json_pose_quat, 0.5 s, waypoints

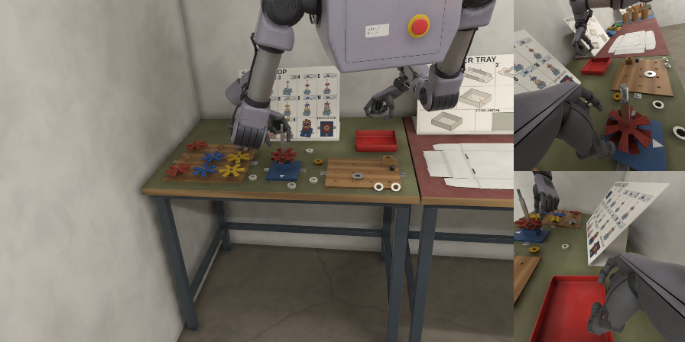R 483 -152 867, -34 22 -92, 62 78 -4, 21, tips 15 22 108, 23 71 109, 5 43 74, -11 40 66, -27 37 59. L 361 244 880, -32 -11 -94, -42 91 4, 37, tips 15 -10 124, 24 -82 126, 5 -43 73, -11 -40 65, -27 -39 58. Base. Camera -994 308 1494, 88 2 -47, -4 -99 -10
{"right": {"position": [0.483, -0.152, 0.867], "rotation": [0.199, -0.328, -0.922, -0.047], "gripper": 0.021, "thumb": [0.015, 0.022, 0.108], "index": [0.023, 0.071, 0.109], "middle": [0.005, 0.043, 0.074], "ring": [-0.011, 0.040, 0.066], "little": [-0.027, 0.037, 0.059]}, "left": {"position": [0.361, 0.244, 0.880], "rotation": [0.172, 0.215, -0.961, 0.018], "gripper": 0.037, "thumb": [0.015, -0.010, 0.124], "index": [0.024, -0.082, 0.126], "middle": [0.005, -0.043, 0.073], "ring": [-0.011, -0.040, 0.065], "little": [-0.027, -0.039, 0.058]}, "base": [0.000, 0.000, 0.000]}

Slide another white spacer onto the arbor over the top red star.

{"right": {"rotation": [0.200, -0.328, -0.922, -0.047], "thumb": [0.015, 0.021, 0.108], "ring": [-0.012, 0.041, 0.065], "little": [-0.027, 0.038, 0.059]}, "left": {"position": [0.369, 0.247, 0.883], "gripper": 0.039, "thumb": [0.014, -0.009, 0.125], "index": [0.024, -0.085, 0.127], "ring": [-0.011, -0.040, 0.066], "little": [-0.027, -0.038, 0.059]}}
